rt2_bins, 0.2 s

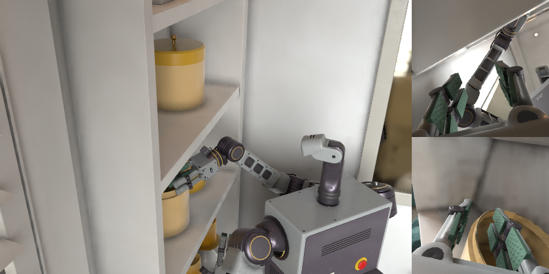R 330 374 1448, -12 96 -26, 99 13 0, 40. L 314 181 1155, 36 -35 87, -72 49 50, 61. Camera -756 811 2172, 81 -41 -43, -45 -89 0

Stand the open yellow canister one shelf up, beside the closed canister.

0 127 142 122 129 127 129 163 121 135 141 108 110 120 116
